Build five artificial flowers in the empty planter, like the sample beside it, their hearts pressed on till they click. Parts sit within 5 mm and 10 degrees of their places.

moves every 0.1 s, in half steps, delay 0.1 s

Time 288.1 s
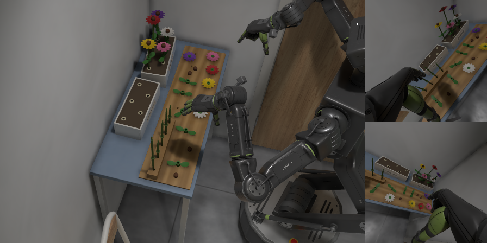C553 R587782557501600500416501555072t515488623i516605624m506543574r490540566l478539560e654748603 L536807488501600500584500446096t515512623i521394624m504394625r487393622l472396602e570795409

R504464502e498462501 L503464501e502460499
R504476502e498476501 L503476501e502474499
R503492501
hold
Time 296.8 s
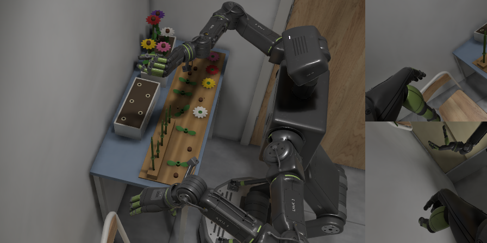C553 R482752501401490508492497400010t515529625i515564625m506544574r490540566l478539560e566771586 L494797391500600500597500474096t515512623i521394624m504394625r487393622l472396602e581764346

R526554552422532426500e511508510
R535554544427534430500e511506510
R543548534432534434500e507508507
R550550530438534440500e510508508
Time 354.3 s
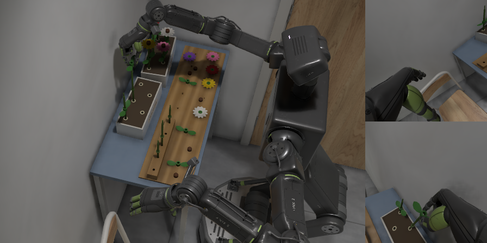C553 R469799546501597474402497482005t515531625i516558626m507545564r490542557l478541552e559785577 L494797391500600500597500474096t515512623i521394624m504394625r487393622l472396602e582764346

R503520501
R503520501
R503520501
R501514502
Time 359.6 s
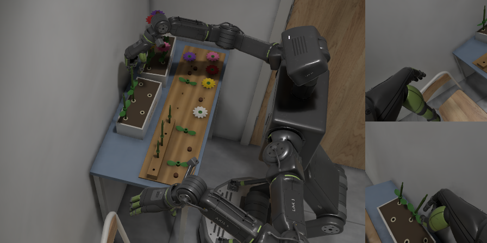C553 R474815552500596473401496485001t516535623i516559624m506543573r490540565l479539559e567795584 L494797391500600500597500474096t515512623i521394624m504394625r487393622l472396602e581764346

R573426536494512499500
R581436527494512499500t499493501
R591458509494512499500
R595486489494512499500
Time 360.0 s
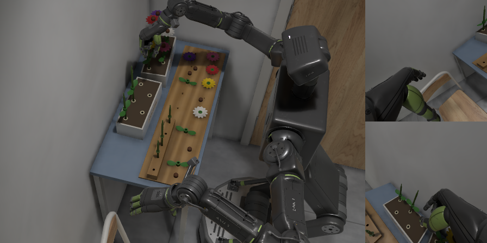C553 R491798560497595470400496495009t515530624i515564626m506543574r490540566l478539560e582790596 L494797391500600500597500474096t515512623i521394624m504394625r487393622l472396602e581764346

R586518464494510499500
R569544444493510497500
R550562430493512497500
R535566425494512499500
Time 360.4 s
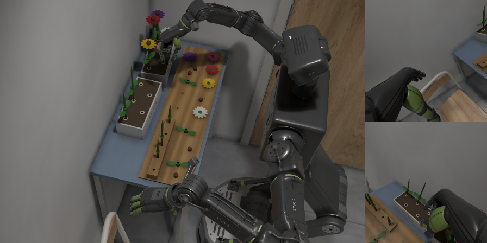C553 R506801553496594467400497502010t515529624i515565626m506543574r490540566l478539560e591794600 L495797391500600500597500474096t515512623i521394624m504394625r487393622l472396602e581764346

R525566420494512499500
R516566417494512499500
R506562413493512500500
R498558411494512502500
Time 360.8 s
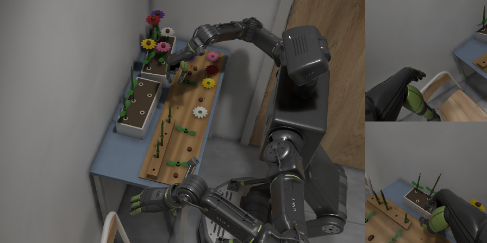C553 R512816536494593464401498512010t515529624i515565626m506543574r490540566l478539560e592802598 L494797391500600500597500474096t515512623i521394624m504394625r487393622l472396602e581764346

R490550409496512500500e447538453
R484542411494512499500e441536445
R479530423496510500500
R480522435497508499500
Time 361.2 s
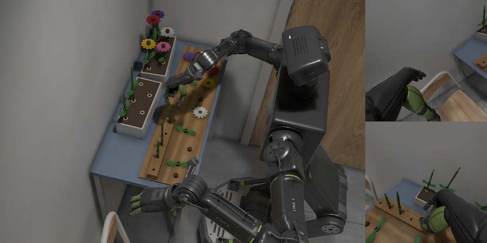C553 R509827516491591460402499521010t515529624i515565626m506543574r490540566l478539560e581811588 L494797391500600500597500474096t515512623i521394624m504394625r487393622l472396602e581764346

R480510451497506499500
R484504463497506499500
R488500474
R494498483
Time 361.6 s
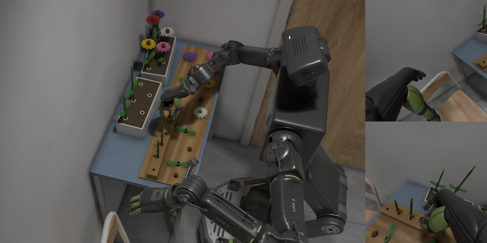C553 R505831504490591459403501526010t515529624i515565626m506543574r490540566l478539560e573815578 L494797390500600500597500474096t515512623i521394624m504394625r487393622l472396602e581764346

R496498490
R500498496498502501500
R502498499
hold
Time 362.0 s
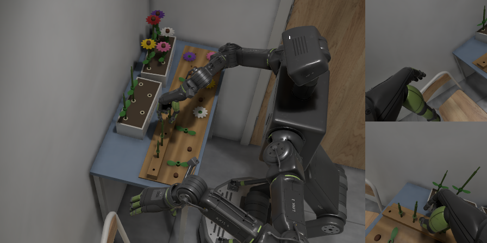C553 R503831501489590459404500527010t515529624i515565626m506543574r490540566l478539560e571816576 L494797391500600500597500474096t515512623i521394624m504394625r487393622l472396602e581764346

hold
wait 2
R496510493501500502500
R488522484
R488532481
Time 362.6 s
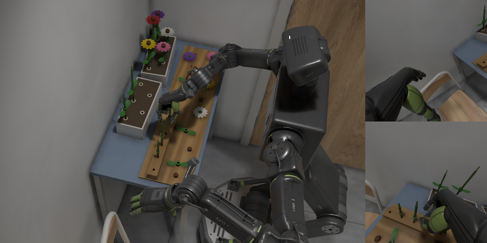C553 R503832501488590459404500527010t515529624i515565626m506543574r490540566l478539560e570816575 L494797391500600500597500474096t515512623i521394624m504394625r487393622l472396602e581764346

R491534482
R496532486
R499528487t500504500i500494500
R499518491
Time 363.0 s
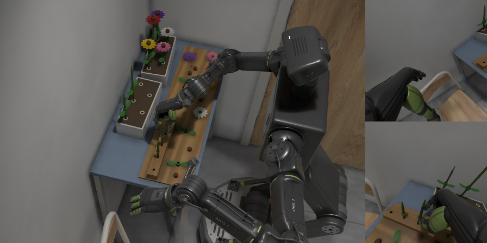C553 R500839497488591459404500527010t515529624i515565626m506543574r490540566l478539560e570820571 L494797390500600500597500474096t515512623i521394624m504394625r487393622l472396602e581764346

R502510496i501494500
Rt500504500i501493499
R503500501i501494500
Rt500503500i500495500
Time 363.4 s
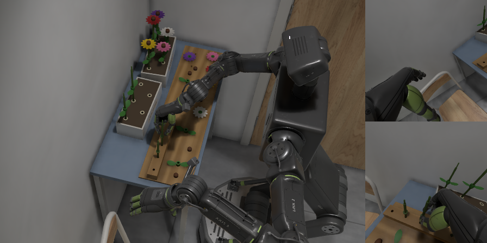C553 R500842495488590459404500527002t515533624i516558626m506543574r490540566l478539560e570822570 L494797391500600500597500474096t515512623i521394624m504394625r487393622l472396602e581764346

Rt500499500i500498500
Rt501504499i501495498m500500499r500500499l501500499
Rt501508497i502492496m500500497r500500497l501500497
Ri501493497
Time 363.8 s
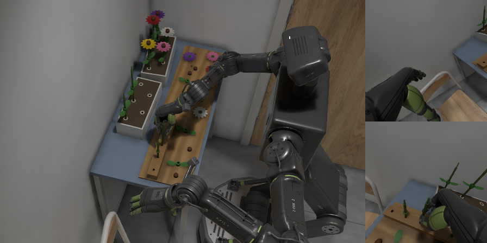C553 R500842495488590459404500527000t515534624i516554626m506543574r490540566l479539560e570822570 L494797391500600500597500474096t515512623i521394624m504394625r487393622l472396602e581764346

Rt500510497i501493497m500500497r500500497l501500497
R501494502t500509498m500500497r500500497l501500497
R501478502t500508498m500500497
R501462502m500500497r500500497l500500498e485478502
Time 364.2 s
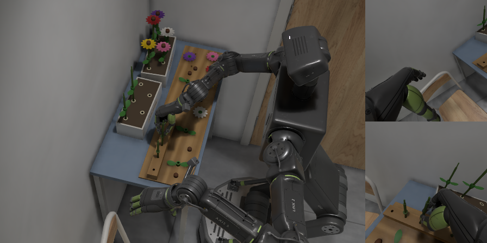C553 R500842495488590459404500527000t515536624i516554625m506544570r490540562l479539556e570822570 L494797391500600500597500474096t515512623i521394624m504394625r487393622l472396602e581764346

R502450506m500500497r500500497l500500498
R499446517
R490448544500508500500m500500497r500501497l500501498
R481454567500520500500
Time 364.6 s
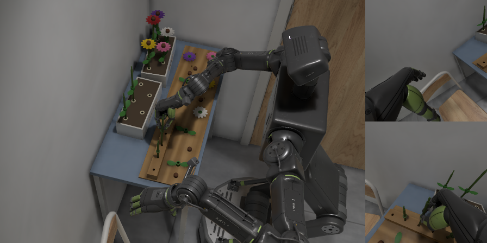C553 R500833497488590459404500527000t515536624i516554625m506544567r490540559l479539553e568817571 L494797390500600500597500474096t515512623i521394624m504394625r487393622l472396602e581764346

R480460579500528500500m500500497
R479466582500534500500
R477472583500536500500m500501498r499501499l500501499e503478519
R476474584500536500500
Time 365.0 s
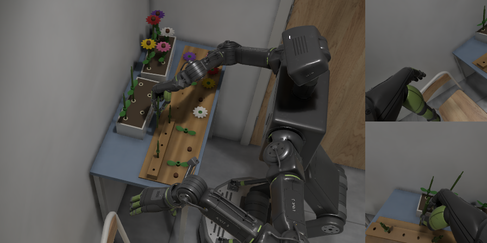C553 R495824512481590462411500545000t515536624i516554625m506544564r490541557l479540552e568812576 L494797391500600500597500474096t515512623i521394624m504394625r487393622l472396602e581764346

R476476584500536500500
R477480583500538500500r500502499l500501500
R477482586501538502500
R477484586503536501500
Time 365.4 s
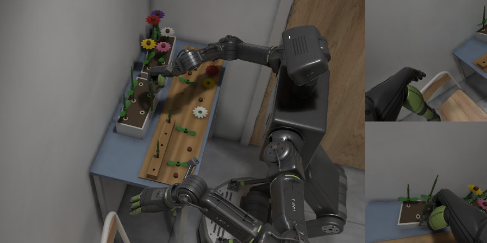C553 R489820530471590468426500567000t515536624i516554625m506545563r490542556l478541551e569809579 L494797391500600500597500474096t515512623i521394624m504394625r487393622l472396602e581764346

R476488584502536499500e498484508
R476492584500536500500e497484507
R477496583500536500500e496486505
R478500578500534500500
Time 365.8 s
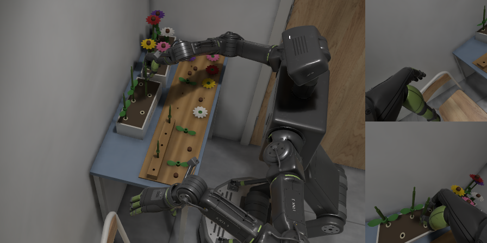C553 R482817551464591478449500586000t515536624i516554625m506545563r490543556l478542551e569805581 L494797391500600500597500474096t515512623i521394624m504394625r487393622l472396602e581764346

R481504567501528502500
R485506555501524502500
R489508542501518502500
R492506531500514500500
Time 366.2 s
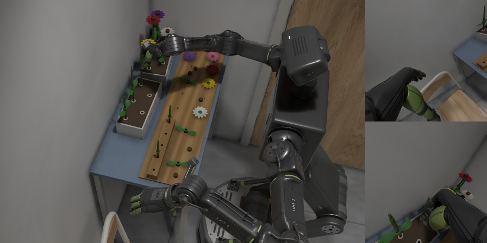C553 R478819564460591486466500594000t515536624i516554625m506545563r490543556l478542551e568804581 L494797391500600500597500474096t515512623i521394624m504394625r487393622l472396602e581764346

R495504522500510500500
R498502515500508500500
R499502510
R502500506501502502500
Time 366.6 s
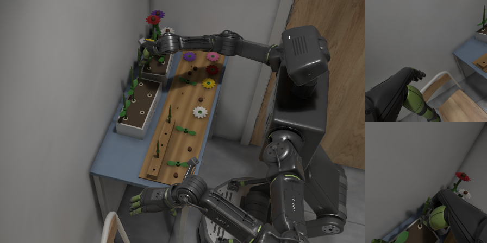C553 R476820569459591489474500597000t515536624i516554625m506545563r490543556l478542551e567804580 L494797391500600500597500474096t515512623i521394624m504394625r487393622l472396602e581764346

hold
hold
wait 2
R501498502
hold
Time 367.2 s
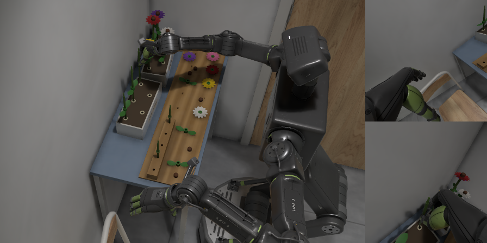C553 R476820570459590490475499597000t515536624i516554625m506545563r490543556l478542551e567804580 L494797391500600500597500474096t515512623i521394624m504394625r487393622l472396602e581764346

hold
R503498501
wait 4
R507508500
R511518498
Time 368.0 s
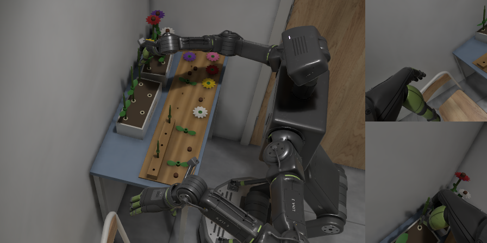C553 R476820570459590490475499597000t515536624i516554625m506545563r490543556l478542551e568805580 L494797391500600500597500474096t515512623i521394624m504394625r487393622l472396602e581764346

R509518499
R504512500
R503508501
R503508501
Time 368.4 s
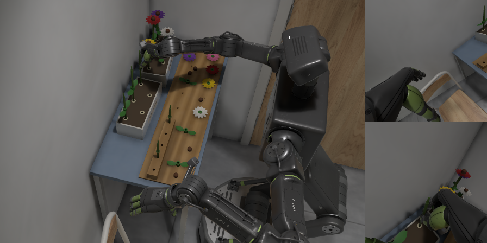C553 R477824569459590490475499597000t515536624i516554625m506545563r490543556l478542551e569806580 L494797391500600500597500474096t515512623i521394624m504394625r487393622l472396602e581764346

R504506502
R502506503
R502506503
R503506501
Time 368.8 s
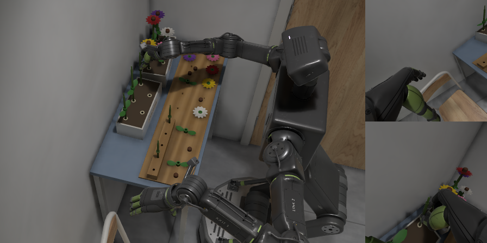C553 R477826569459590490475499597000t515536624i516554625m506545563r490543556l478542551e569807580 L494797391500600500597500474096t515512623i521394624m504394625r487393622l472396602e581764346

R503502501
hold
hold
R502514503496500500500
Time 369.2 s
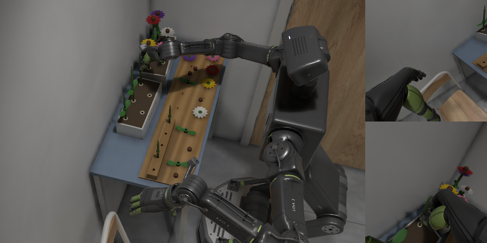C553 R477827569459590490475499597000t515536624i516554625m506545563r490543556l478542551e569808580 L494797391500600500597500474096t515512623i521394624m504394625r487393622l472396602e581764346

R504528507494500502500e513510506
R507536507495500503500e516514506
R505530504e512512504
R503524501498500501500
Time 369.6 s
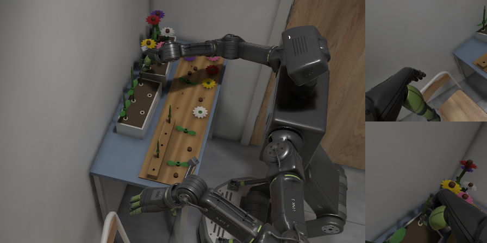C553 R477833570458590487475502597000t515536624i516554625m506545563r490543556l478542551e572810581 L494797391500600500597500474096t515512623i521394624m504394625r487393622l472396602e581764346

R501512502t501506498i501494498
Rt500502499i500498499
Rt500499500i500501500
Rt500497500i500503500
Rt500495500i499505500
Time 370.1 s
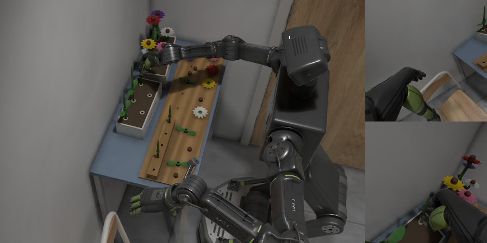C553 R477836570457589486475503597001t515535624i516555625m506545563r490543556l478542551e573811581 L494797390500600500597500474096t515512623i521394624m504394625r487393622l472396602e581764346

Rt500493500i499509500m500498503r500498504l501498503
Rt500497500m500497505r500499503l500499503
Ri499505500m500500506r500498507l501498505
Rm500500504r500499504l500499503
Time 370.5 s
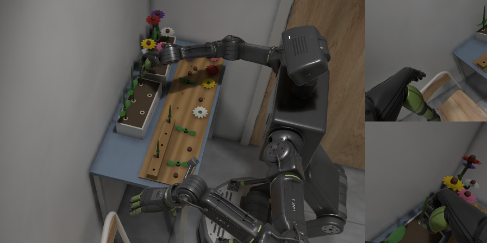C553 R477836570457589486475503597009t515529624i515563625m506543565r490542558l478541553e573811581 L494797391500600500597500474096t515512623i521394624m504394625r487393622l472396602e581764346

Rm500500503l500500502
Rm500500502r500500502l500500502
Rm500500502r500500502
Rm500500502r500500502
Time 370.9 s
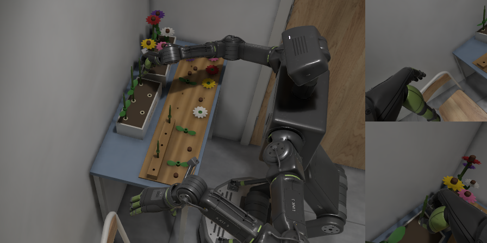C553 R477836570457589486475503597009t515530624i515565625m507543570r490541563l478540557e573811581 L494797391500600500597500474096t515512623i521394624m504394625r487393622l472396602e581764346

Rm500500502r500500502l501500501
Rm500500502l501500501
Rm500500502
Rm500501502r500499501l500499501
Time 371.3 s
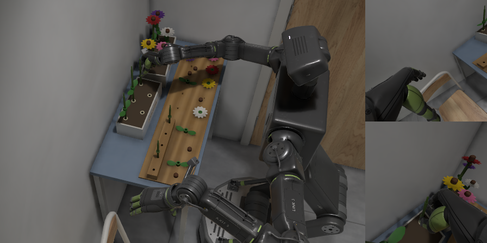C553 R477836570457589486475503597009t515530624i515565625m507543572r490541565l479540558e573811581 L494797391500600500597500474096t515512623i521394624m504394625r487393622l472396602e581764346

R506496501t500495500i500504500
R512482504
R519464507i500504500
R524450508
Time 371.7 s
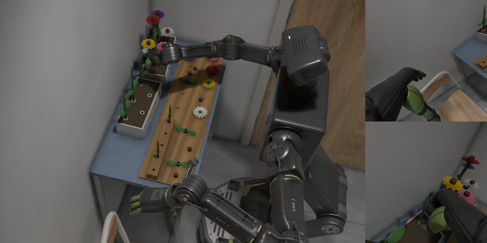C553 R478834570457589486475503597014t515526624i515568625m507543574r490540566l479539559e573811582 L494797391500600500597500474096t515512623i521394624m504394625r487393622l472396602e581764346

R529450508
R543464494500496500500
R556482481500490500500
R558496480500478500500e548502534
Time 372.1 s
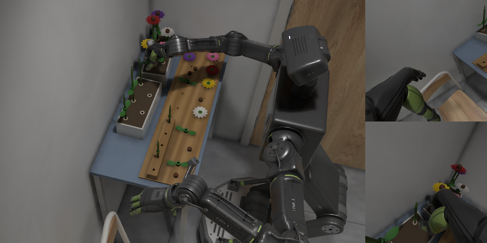C553 R484825571457589486474502596017t515525624i515569625m507544574r490540566l479539559e576808585 L494797391500600500597500474096t515512623i521394624m504394625r487393622l472396602e581764346

R555506489500468500500
R552514496500464500500
R549518499500462500500
R547520503500460500500
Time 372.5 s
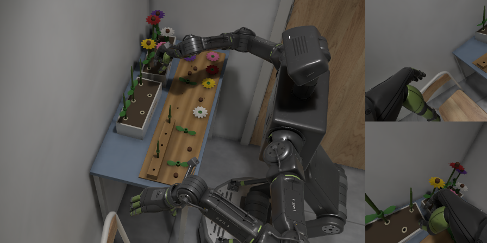C553 R496826567461589478455502589017t515525624i515569625m507544574r490540566l479539559e588809593 L494797391500600500597500474096t515512623i521394624m504394625r487393622l472396602e581764346

R546522509500460500500
R545524511500462500500
R544526513500462500500
R540528515500462500500
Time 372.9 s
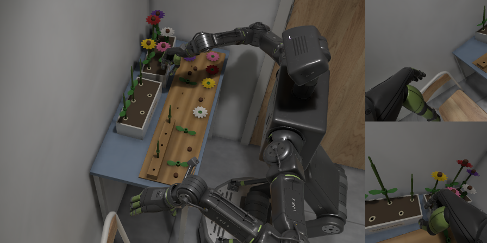C553 R506831568468590469431501573017t515525624i515569625m507544574r490540566l479539559e604807600 L494797391500600500597500474096t515512623i521394624m504394625r487393622l472396602e581764346

R540530517500462500500
R538532519499462498500
R536532520499462498500
R535532521500462500500
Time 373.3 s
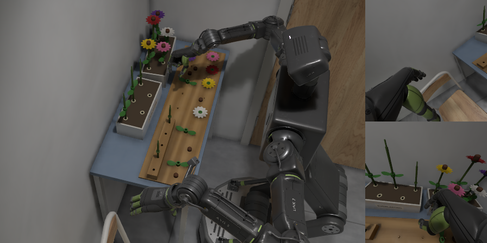C553 R515838571479590461414501550017t515525624i515569625m507544574r490540566l479539559e618801605 L495797391500600500597500474096t515512623i521394624m504394625r487393622l472396602e581764346

R534532523500462500500
R531532526500460500500
R528534525500460500500
R524534527500460500500
